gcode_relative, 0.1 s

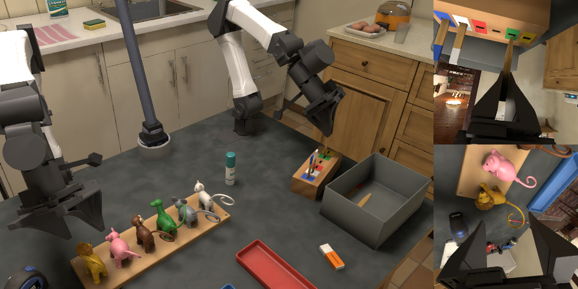R 324 -299 125, 53 3 -85, 59 71 39, 75. L 354 348 129, 71 24 -67, -33 95 -1, 11. Camera 852 -360 637, -68 47 -56, 57 82 0

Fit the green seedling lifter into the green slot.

T2 G91 G1 X0.8 Y0.3 Z-1.2 A0.0 B0.0 C0.0 S1.1
